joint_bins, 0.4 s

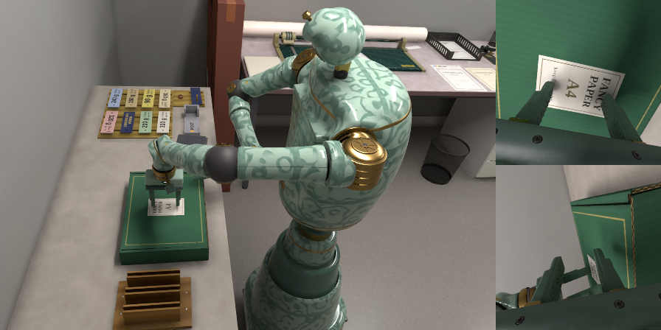R joints 56 34 -111 121 5 -116 55, 426 -118 933, 96 2 -27, -27 -1 -96, 41. L joints 92 -2 -120 60 123 -73 -8, 518 -7 902, 2 0 -100, 100 2 2, 66. Torso joints 385. Base. Camera 436 915 1823, -14 -76 -63, -99 11 9

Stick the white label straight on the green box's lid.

142 172 105 150 93 141 140 139 129 129 127 132 127 129 131 153 128 128 128 128
